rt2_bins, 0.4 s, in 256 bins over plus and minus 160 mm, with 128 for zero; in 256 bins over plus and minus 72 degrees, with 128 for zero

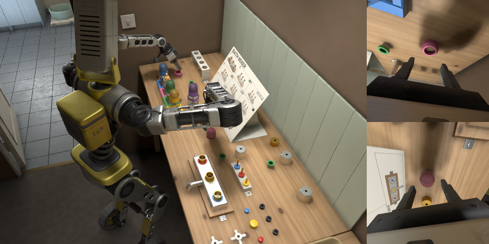R 406 -255 78, 0 0 -100, -97 23 0, 64. L 681 223 72, 42 -23 -88, 47 88 0, 66. Base. Camera -417 -860 1076, 52 50 -69, 67 -74 -3

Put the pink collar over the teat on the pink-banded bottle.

0 128 128 128 128 128 128 106 128 127 111 128 128 128 101 128 128 128
